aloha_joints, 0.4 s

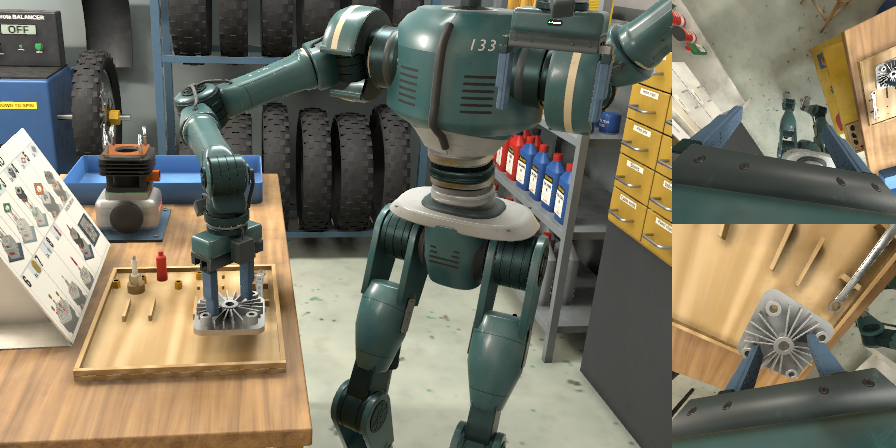R joints 65 41 -80 93 -108 84 -30, 476 -198 88, -1 1 -100, -99 16 1, 63. L joints -16 135 42 114 -44 87 -134, 346 233 440, 0 0 -100, 0 -100 0, 110. Torso joints 459. Base. Camera 1278 451 617, -81 -46 -36, -51 86 3
[-0.277, 2.354, 0.727, 1.993, -0.764, 1.519, -2.339, 1.00, 1.130, 0.721, -1.389, 1.621, -1.893, 1.468, -0.522, 0.57, 0.459, 0.000, 0.000, 0.000]

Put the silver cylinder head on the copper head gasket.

[-0.276, 2.353, 0.726, 1.996, -0.765, 1.518, -2.338, 1.00, 1.206, 0.945, -1.330, 1.833, -1.782, 1.564, -0.382, 0.59, 0.459, 0.000, 0.000, 0.000]
